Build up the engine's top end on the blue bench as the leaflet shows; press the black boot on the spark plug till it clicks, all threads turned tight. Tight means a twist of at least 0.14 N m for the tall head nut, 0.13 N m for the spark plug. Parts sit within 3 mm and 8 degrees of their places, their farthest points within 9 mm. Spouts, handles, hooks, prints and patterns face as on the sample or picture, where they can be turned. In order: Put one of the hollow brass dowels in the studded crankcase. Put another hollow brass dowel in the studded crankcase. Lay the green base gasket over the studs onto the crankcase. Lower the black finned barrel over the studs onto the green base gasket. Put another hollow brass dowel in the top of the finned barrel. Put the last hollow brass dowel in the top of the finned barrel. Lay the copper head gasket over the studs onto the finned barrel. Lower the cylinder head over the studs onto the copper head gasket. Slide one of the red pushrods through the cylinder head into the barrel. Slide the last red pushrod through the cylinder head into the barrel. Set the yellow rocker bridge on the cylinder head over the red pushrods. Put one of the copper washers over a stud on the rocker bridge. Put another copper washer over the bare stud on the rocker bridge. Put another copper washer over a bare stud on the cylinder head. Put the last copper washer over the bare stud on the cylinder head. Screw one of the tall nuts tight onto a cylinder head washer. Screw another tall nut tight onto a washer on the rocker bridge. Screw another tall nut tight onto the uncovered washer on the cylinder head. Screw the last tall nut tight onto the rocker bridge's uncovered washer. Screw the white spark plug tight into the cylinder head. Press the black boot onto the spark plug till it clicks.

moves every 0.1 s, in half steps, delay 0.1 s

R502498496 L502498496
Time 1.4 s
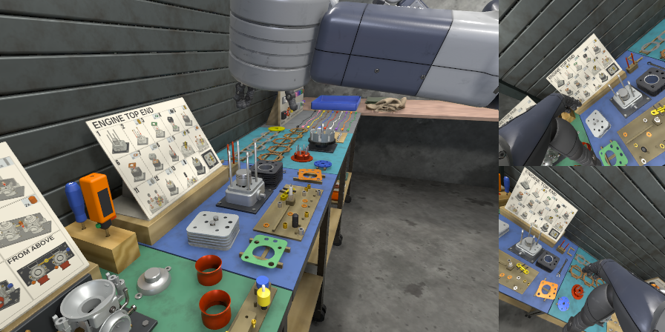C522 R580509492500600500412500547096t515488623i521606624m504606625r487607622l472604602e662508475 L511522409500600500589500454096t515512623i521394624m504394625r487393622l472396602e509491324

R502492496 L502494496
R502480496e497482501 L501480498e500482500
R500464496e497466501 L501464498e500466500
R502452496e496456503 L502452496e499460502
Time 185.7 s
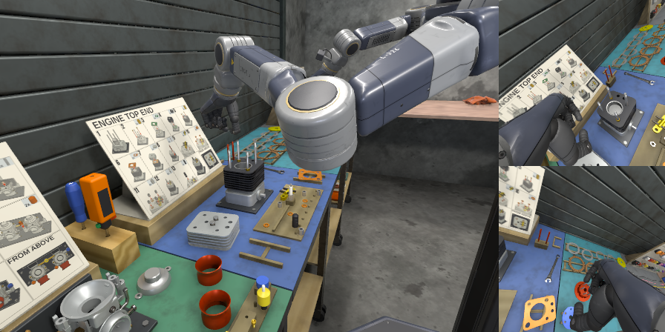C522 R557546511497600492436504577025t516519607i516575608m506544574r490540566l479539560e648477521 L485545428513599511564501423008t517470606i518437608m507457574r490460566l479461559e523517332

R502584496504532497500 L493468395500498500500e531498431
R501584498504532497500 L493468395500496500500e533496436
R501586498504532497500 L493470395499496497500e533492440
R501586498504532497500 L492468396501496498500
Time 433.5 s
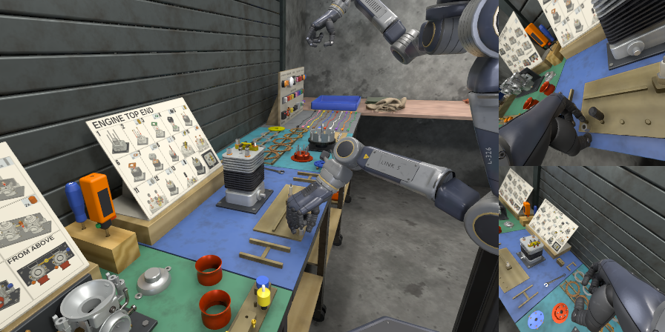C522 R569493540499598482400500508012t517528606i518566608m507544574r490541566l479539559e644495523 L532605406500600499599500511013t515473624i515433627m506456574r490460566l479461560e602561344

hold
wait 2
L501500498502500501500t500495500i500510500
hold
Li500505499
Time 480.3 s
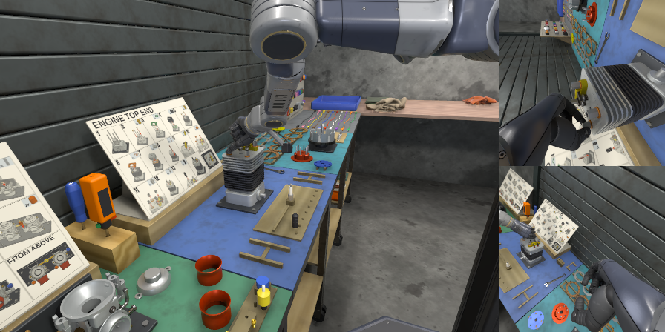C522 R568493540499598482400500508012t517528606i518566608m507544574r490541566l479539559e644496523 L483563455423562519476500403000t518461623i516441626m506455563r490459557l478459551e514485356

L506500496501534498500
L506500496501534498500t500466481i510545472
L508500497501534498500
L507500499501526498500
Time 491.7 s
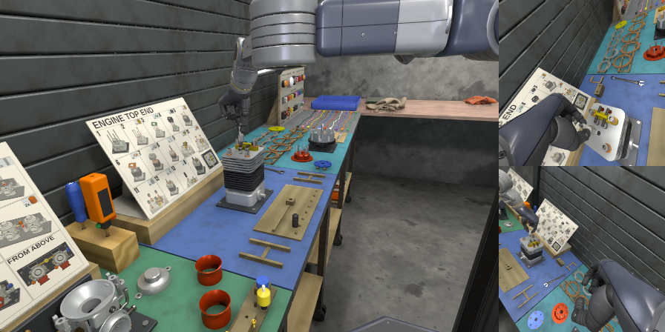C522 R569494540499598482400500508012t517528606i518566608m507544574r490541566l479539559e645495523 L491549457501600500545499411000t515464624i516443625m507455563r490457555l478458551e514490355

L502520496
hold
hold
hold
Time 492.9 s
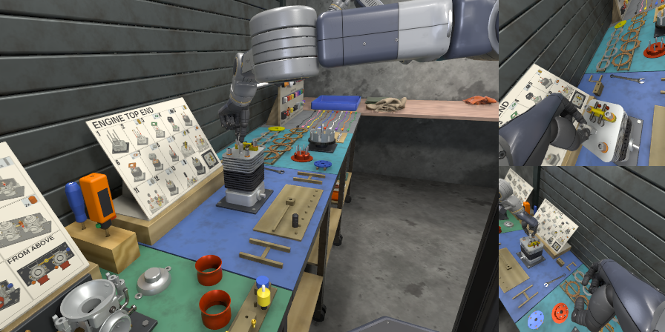C522 R569494540499598482400500508012t517528606i518566608m507544574r490541566l479539559e645495523 L491555456500600502544502410000t516463624i516444625m507455563r490456555l478458551e514494354

L504506497
L504508497
L502506496
hold
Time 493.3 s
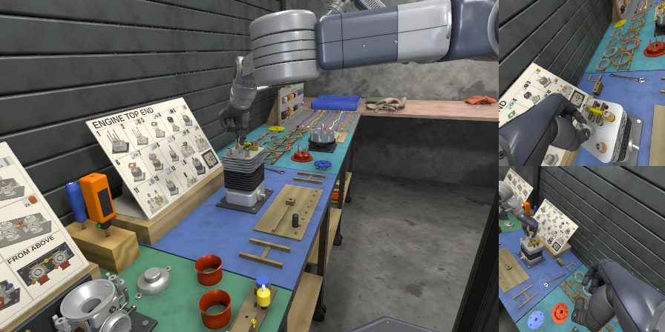C522 R569493540499598482400500508012t517528606i518566608m507544574r490541566l479539559e645495523 L491557456500600502544502410000t515464624i516443625m507455563r490456555l478458551e514495354

hold
L502500496497502501500t500495499i501506499
L502498496495500502500t500501500i500501500
L498498495t500502500i500499500
L494498490500498500500t500503500i500498499
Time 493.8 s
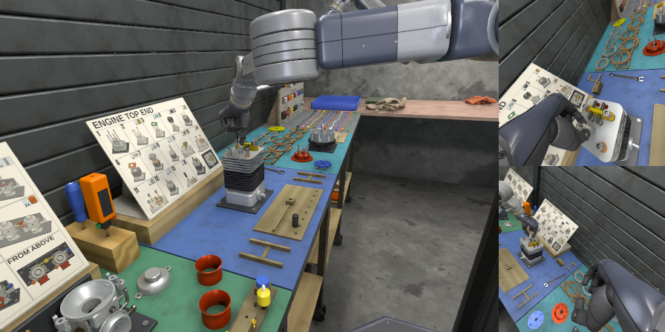C522 R569494540499598482400500508012t517528606i518566608m507544574r490541566l479539559e645495523 L491557456500600501544501410001t515464624i516442626m507455563r490456555l478458551e514495355

L489498472500496500500i500498500
L495498464i500498500
L526498488500498500500e499490497
L553498523500496500500t500501500m500502503r500502504l500501503
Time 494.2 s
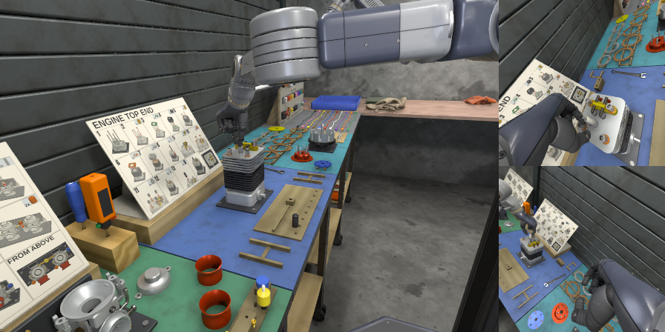C522 R568494540499598482400500508012t517528606i518566608m507544574r490541566l479539559e645495523 L490557452499600500546500411005t515467624i516439625m507455563r490456555l478458551e514495351

L538498549t500502500m500502504
L517498566502502496500r500502504l500501503
L473498529500500500500t500501500i501505499l501501502
L446498479502498501500i500501499m500500502r500501504l501501504e499506488
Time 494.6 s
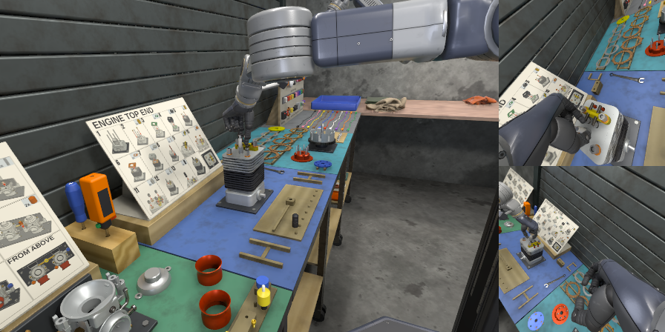C522 R568493539499598482400500507012t517528606i518566608m507544574r490541566l479539559e645495522 L493557459500600500548500412006t515468624i516437626m507457566r490459559l478460554e515494359

L466500446502496501500r500501504
L498500435t491498500i499499500m500500502r500500502l500500502
L532500471500496500500t490498500m499500502r500500501l500500501
L559500521t498500500m499501503r500500502l500500501
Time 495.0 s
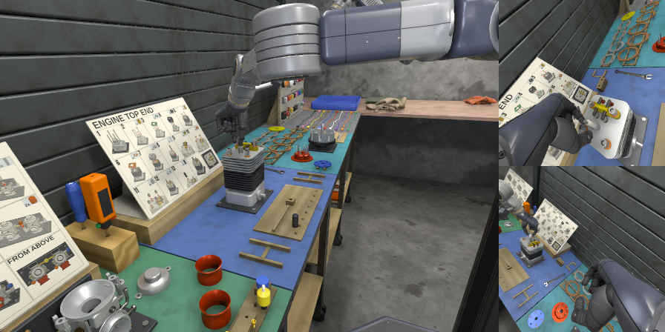C522 R569493540498598482400500508012t517528606i518566608m507544574r490541566l479539559e645495523 L489557453499600500550500413006t516469624i516438625m507457568r490460563l479461557e514494352

L535498552500498500500m500501503
L513498566501500498500t501501500m500500502e505504560
L477498529500500500500i501504499m500500502e502504532
L448496475500498500500i500501500r500500501l501500501e499502484
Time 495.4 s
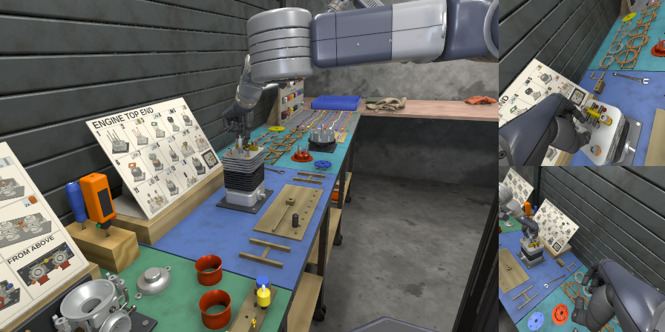C522 R568493539499598482400500507012t517528606i518566608m507544574r490541566l479539559e644495522 L493557459500600500553500415007t514469624i515436626m507458571r490460565l478461558e514494359

L468498442502496501500m500499502
L500500436
L538500476500498500500t494497499
L559500526500496500500t499499500m500499501
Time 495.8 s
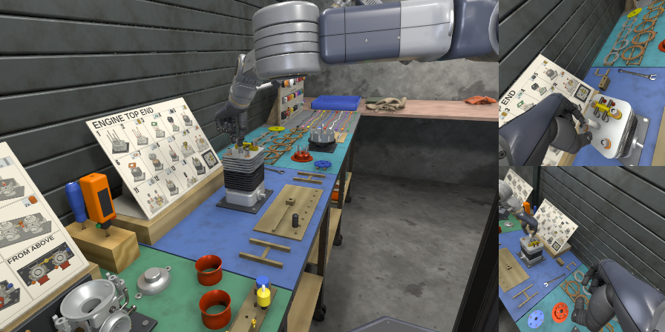C522 R569493540499598482400500508012t517528606i518566608m507544574r490541566l479539559e644495523 L489557452499600500554501416008t516470625i515437626m507457573r490460566l479461559e514493352

L534496554
L509496564502502496500e505504560
L467498522498500499500i501504499e503504526
L447498472500496500500i500501500e499502484
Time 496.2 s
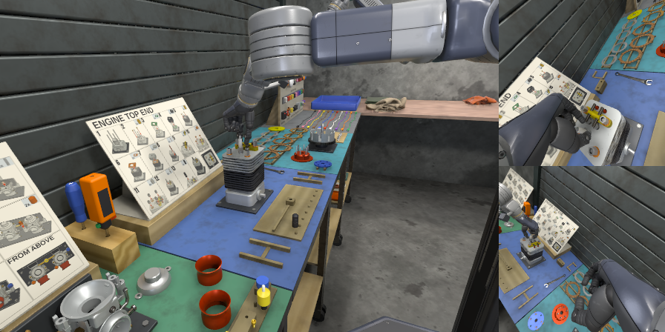C522 R568493540499598482400500507012t517528606i518566608m507544574r490541566l479539559e644495522 L493557460500600500556500417008t514469625i515437626m507456574r490460566l479461559e515493360

L471500440502496501500
L502502435501496503500
L536500475t491499499
L558500528500498500500t498500500
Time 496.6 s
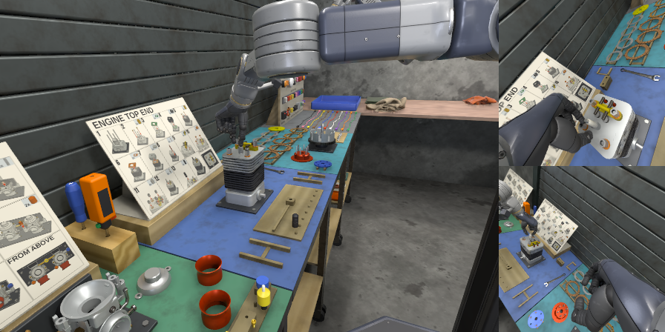C522 R569493540499598482400500508012t517528606i518566608m507544574r490541566l479539559e645495523 L489557452499600500558500419007t516469625i515437626m507456574r490460566l479461559e514493353

L530498554498496499500
L506498563t501500500e505500560
L465500517499498502500t501500500
L447496468
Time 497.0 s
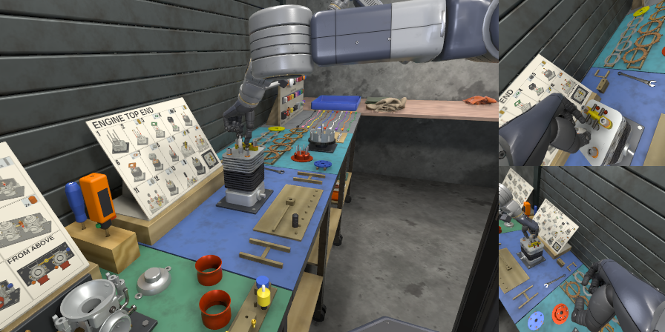C522 R568494540499598482400500507012t517528606i518566608m507544574r490541566l479539559e644496522 L493557460500600500560500420008t514469625i515437626m507456574r490460566l479461559e515493361

L474498439500498500500
L507500435500496500500t491499500
L537500478502496501500t491499499e499490488
L556500531500498500500t498500500
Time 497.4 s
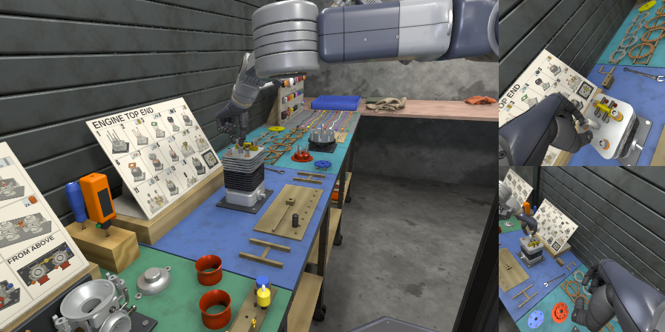C522 R569493540499598482400500508012t517528606i518566608m507544574r490541566l479539559e644496523 L490557452500600500562500422007t516469625i515437626m507456574r490460566l479461559e514493353

L527498555498498499500
L503496563501500498500t501500500
L465498517499498502500i501504499
L450498465i500501500e498504472
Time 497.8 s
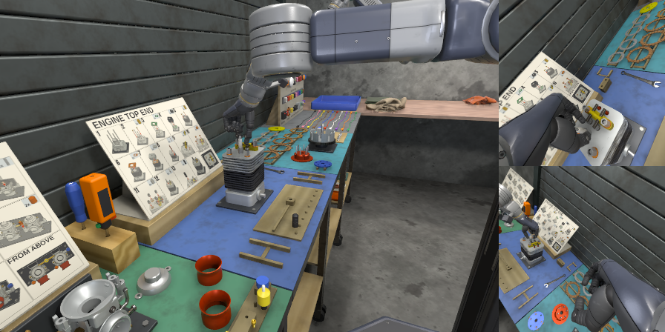C522 R568493540499598482400500507012t517528606i518566608m507544574r490541566l479539559e644496522 L493557460500600500564500423008t514469625i515437626m507456574r490460566l479461559e515493362

L477500438502496501500e496498454
L509502435t491499500e496490452
L538500481500496500500t491499500
L553498532t498500500
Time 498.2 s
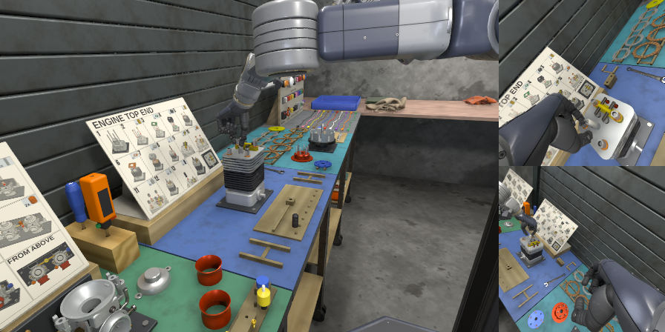C522 R569494540499598482400500508012t517528606i518566608m507544574r490541566l479539559e645496523 L490557452499600500566501425007t516469624i515438626m507456574r490460566l479461559e514492354

L523498558500498500500
L498498564504500497500t501500500
L466498515t501500500e502504514
L452498461500498500500e497498470
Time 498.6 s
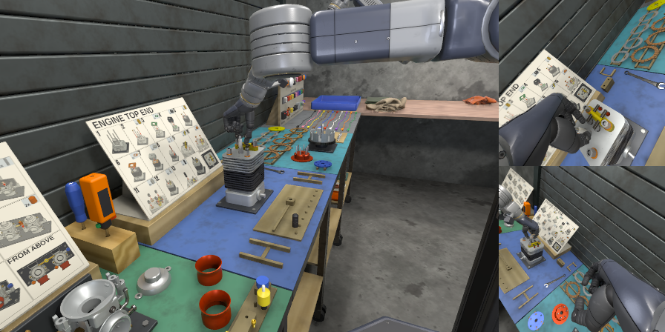C522 R568493540499598482400500507012t517528606i518566608m507544574r490541566l479539559e644496522 L492557460500600500568500426007t514469624i515437626m507456574r490460566l479461559e515493362

L479498437500496500500
L511500436499496502500t491499499
L539500483502496501500t492499499
L552500536500496500500t498500500e503496546
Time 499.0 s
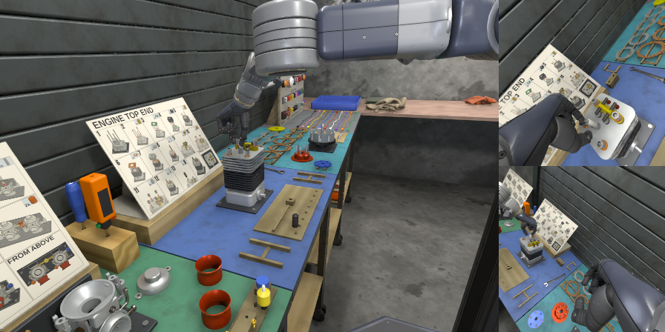C522 R569493540499598482400500508012t517528606i518566608m507544574r490541566l479539559e645495523 L490557452499600500569500428007t516469625i515437626m507456574r490460566l479461559e514492354

L522498557t500501500
L497498563502502496500i500501499
L464500511500498500500t501500500
L453498460
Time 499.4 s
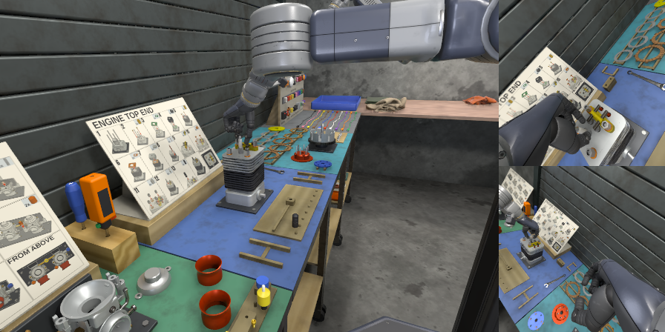C522 R568493540499598482400500507012t517528606i518566608m507544574r490541566l479539559e644496522 L492557460500600500571500430008t514469624i515437626m507456574r490460566l479461559e515492363

L482498436502496501500e495494451
L514500438t491499500e496486458
L540500486500496500500t492499500
L551500538t498500500
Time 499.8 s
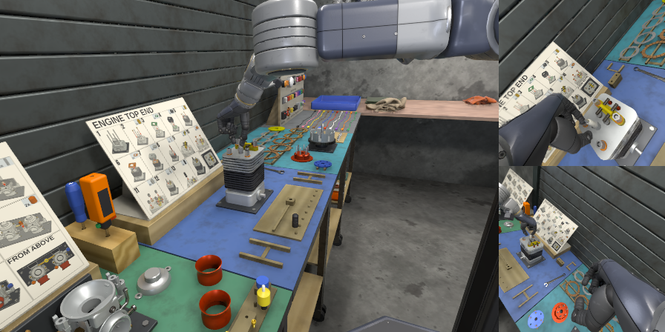C522 R569493540499598482400500508012t517528606i518566608m507544574r490541566l479539559e645496523 L490557452499600501573501431007t516469624i515438625m507456574r490460566l479461559e514492355

L519496558499498502500t501500500
L495496562503502499500t501500500
L465498512498500499500e502500514
L455498459500498500500i500501500
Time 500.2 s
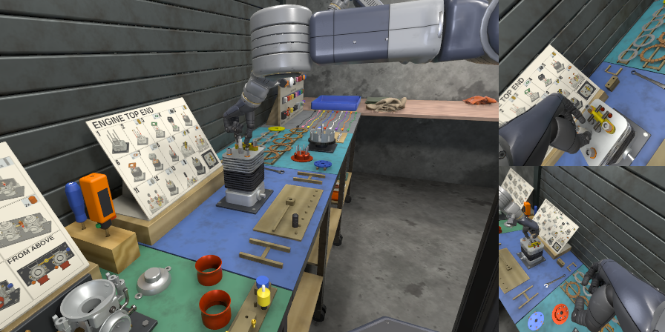C522 R568493540499598482400500507012t517528606i518566608m507544574r490541566l479539559e644496522 L492557460499600500574500433008t515469624i515437625m507456574r490460566l479461559e515493364

L484498437502496501500
L516500439t491499499
L543500489500496500500t493498499
L549500541500496500500t499500500e504500551
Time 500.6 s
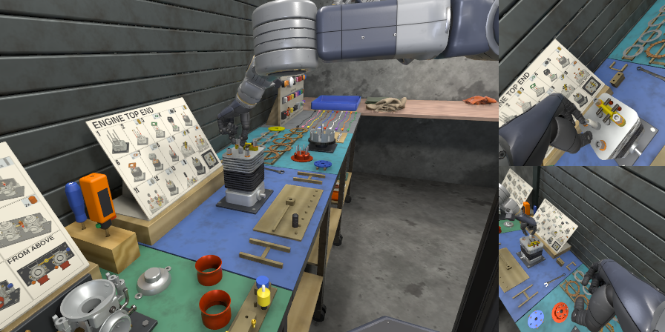C522 R569493540499598482400500508012t517528606i518566608m507544574r490541566l479539559e645495523 L490557452500600500576500434008t516469625i515437625m507456574r490460566l479461559e514492355

L516500559e506496561
L493498561504502497500
L463498509500498500500
L454496458
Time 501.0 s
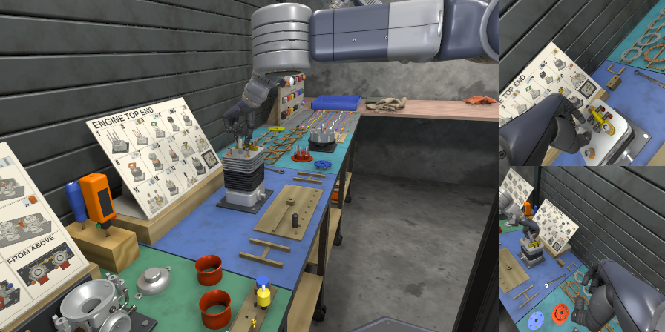C522 R568494540499598482400500507012t517528606i518566608m507544574r490541566l479539559e644496522 L492558460500600500577500437008t515469624i515437625m507456574r490460566l479461559e515492365

L476498444500496500500
L496500449t491499500
L499500466t489501500
L504500491500500500500t496499499
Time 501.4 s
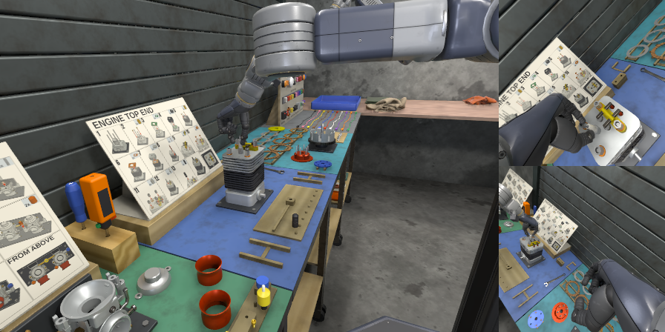C522 R569493540498598482400500508012t517528606i518566608m507544574r490541566l479539559e645496523 L488557453500600500579500438008t518470625i515437625m507456574r490460566l479461559e514493358

Lt499500500
hold
hold
Lt501500500
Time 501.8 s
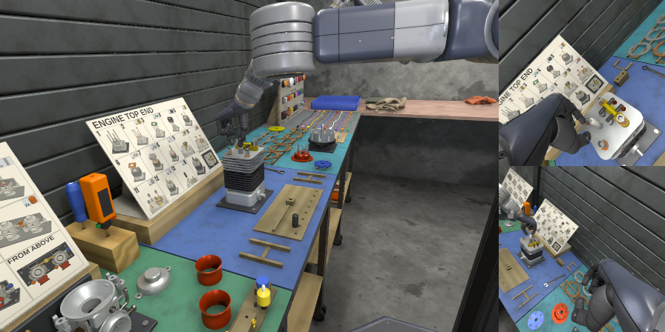C522 R568494540499598482400500508012t517528606i518566608m507544574r490541566l479539559e644496523 L488557452500600500579500439008t514469624i515437625m507456574r490460566l479461559e514493357

L507500490502498501500e500496500
L518500482502496501500e499490493
L532500498500494500500
L545498535500494500500
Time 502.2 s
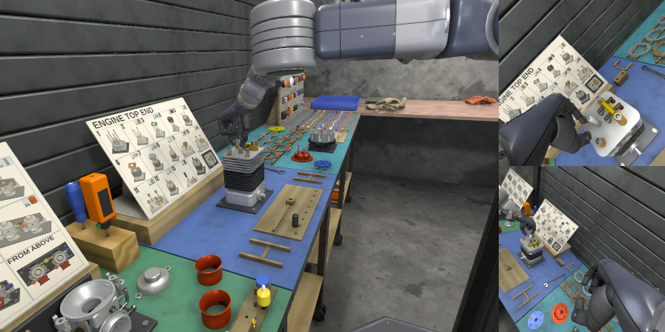C522 R568493540499598482400500508012t517528606i518566608m507544574r490541566l479539559e645496523 L490557451499600500580501440008t515469624i515437625m507456574r490460566l479461559e514491356

L527498555500494500500
L497498563504496497500
L479496548504500497500
L462500486498496499500i500499500e498500486
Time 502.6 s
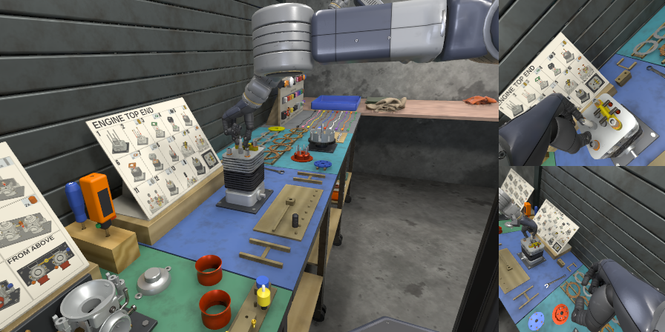C522 R567493538499599483400500507012t517528606i518566608m507544574r490541566l479539559e644496523 L492557457500600501583501445007t515469624i515438625m507456574r490460566l479461559e515493365

L478498448502494501500e492494452
L512500437501494503500t496495499e493490455
L535500468500494500500t494494499
L545498526500494500500t499498499
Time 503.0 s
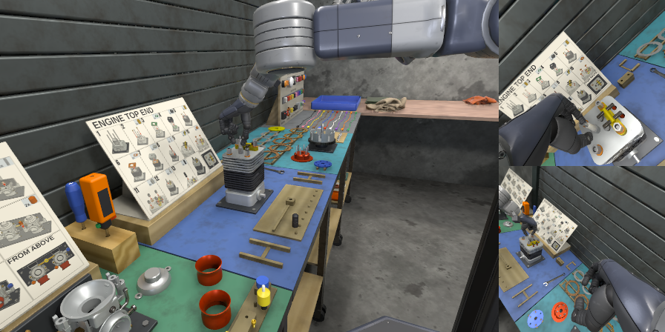C522 R569494541498598482400500508012t517528606i518566608m507544574r490541566l479539559e645496523 L490557453499600500585500448008t516470625i515438625m507456574r490460566l479461559e515491360

L523498558500494500500
L492498563503496499500t501501500
L476498542504500497500
L459502474498494499500e495494478
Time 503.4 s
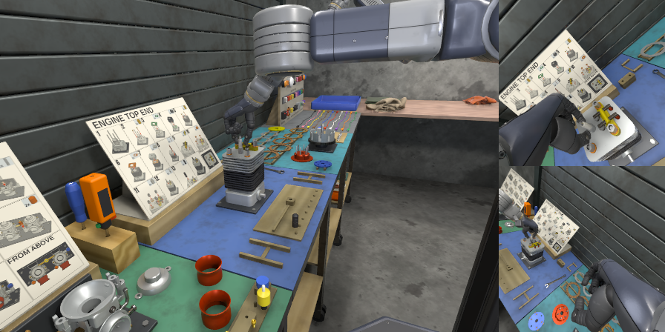C522 R568493538499598483400500507012t517528606i518566608m507544574r490541566l479539559e644495522 L492557458500600501588501453007t515468624i515437625m507456574r490460566l479461559e516493368

L482498440502494501500e490492451
L516498434501494503500t495498500e492494456
L537500469500492500500t491497499
L544500532500494500500t498499500
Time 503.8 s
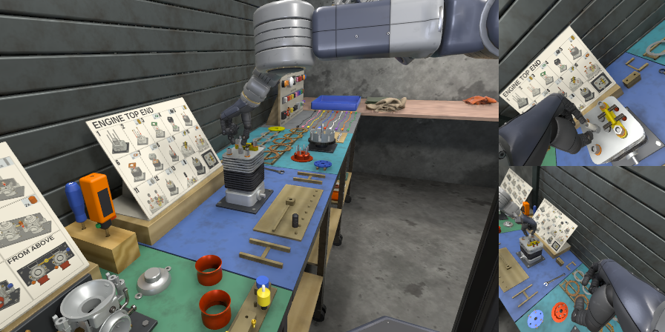C522 R569494541498598482400500508012t517528606i518566608m507544574r490541566l479539559e645495523 L490557452499600500590501456008t517470625i515438625m507456574r490460566l479461559e515491361

L517498561503494499500
L483498558514496493500
L470496535522500491500e499512488
L458502462517494493500e490508433
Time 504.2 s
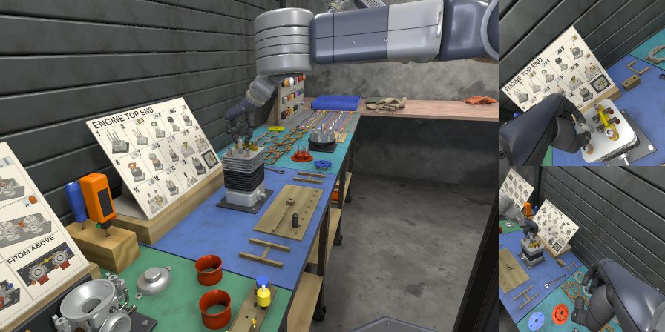C522 R568493539499598483400500507012t517528606i518566608m507544574r490541566l479539559e644496522 L492557459502600505592500461007t514469624i515437625m507456574r490460566l479461559e516494368

L485498433520494492500
L523500433521494492500
L539500470520492494500t490499499
L540500532519494493500t498499499e503518517
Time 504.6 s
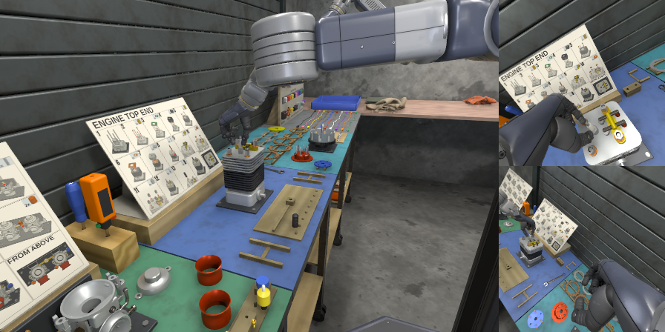C522 R569494541499598482400500508012t517528606i518566608m507544574r490541566l479539559e645496523 L491557452507598519594500465008t517469625i515437625m507456574r490460566l479461559e515497353

L512502559517494493500
L480500557521498492500t501500500
L467500527523500493500
L463502458519494493500e505522429
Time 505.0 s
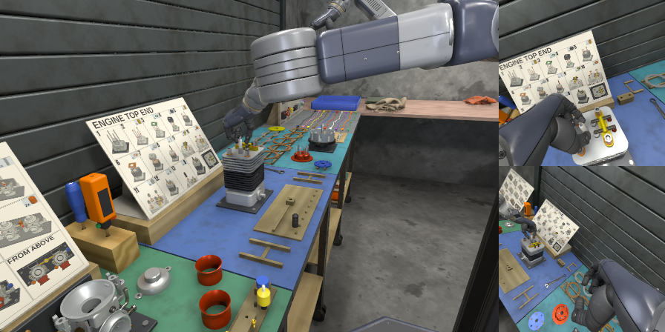C522 R568493539499598483400500507012t517528606i518566608m507544574r490541566l479539559e644495522 L492557459510594534595500470007t515468624i515437625m507456574r490460566l479461559e515501355

L485498438520494494500e508522424
L508498455520492496500e512530448
L517500484520492494500t493495499e512534475
L517502510520494494500t498498500e511534492
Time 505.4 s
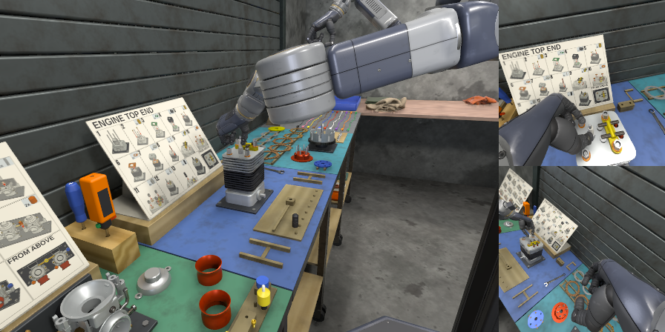C522 R569493540498598482400500508012t517528606i518566608m507544574r490541566l479539559e645495523 L489557453512587547597500475009t516471625i515437625m507456574r490460566l479461559e517507343

L508502515515496496500
L506500510t501500500
hold
hold
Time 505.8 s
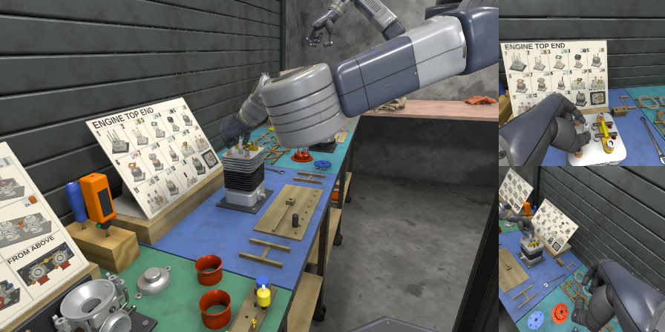C522 R568494540499598482400500508012t517528606i518566608m507544574r490541566l479539559e644495522 L491558455513581557597500478007t514469625i515437625m507456574r490460566l479461559e519512341

hold
L500500496
L501500498500498500500t500502500i500498500
L503500499502492501500
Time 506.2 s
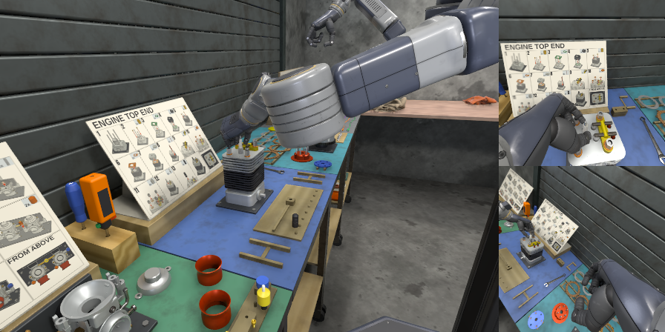C522 R569493540499598482400500508012t517528606i518566608m507544574r490541566l479539559e645495523 L491558455513581557597500478007t515469624i515437625m507456574r490460566l479461559e519512341

L504502497502484501500
L504504495503474499500
L504502495504466500500e508526526
L505504498502464501500
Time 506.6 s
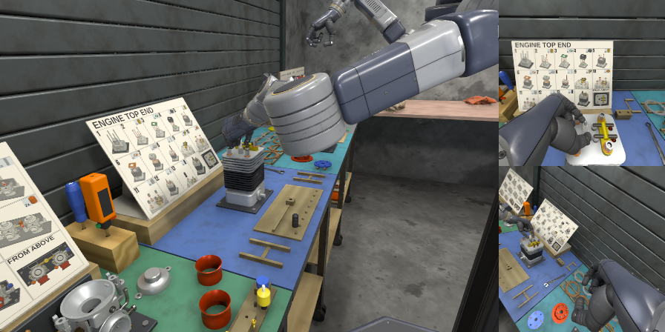C522 R569494540499598482400500508012t517528606i518566608m507544574r490541566l479539559e645495523 L491558455506581559599500490010t515471624i516436625m507456574r490460566l479461559e520517343

L505504498502466501500
L504504497503472499500
L504504497503480499500
L502508496
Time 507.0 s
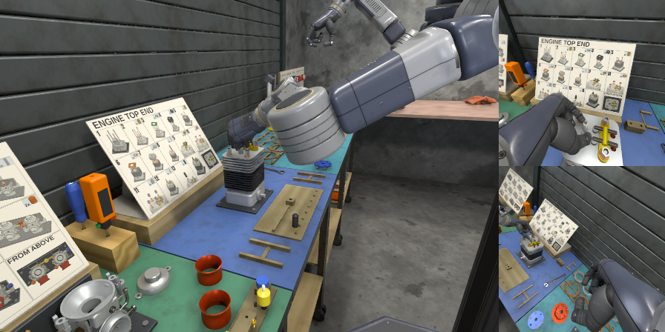C522 R569494540499598482400500508012t517528606i518566608m507544574r490541566l479539559e644495523 L492559455491579560599500515010t515471624i516436625m507456574r490460566l479461559e522522350

L502514496500498500500
L502516496
L501516498e500500504
L501510498
